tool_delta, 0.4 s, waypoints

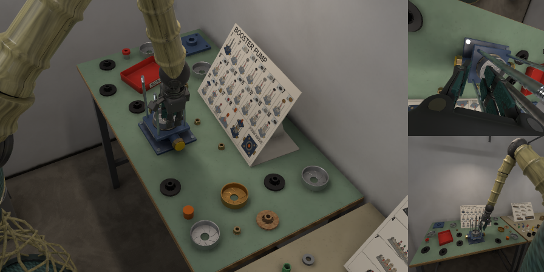R -102 979 1041, -10 97 24, -37 -26 89, 30. Base. Camera 1112, 0 71 70, 100 0 0

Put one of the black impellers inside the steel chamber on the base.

R503441468503512513499 B500500500
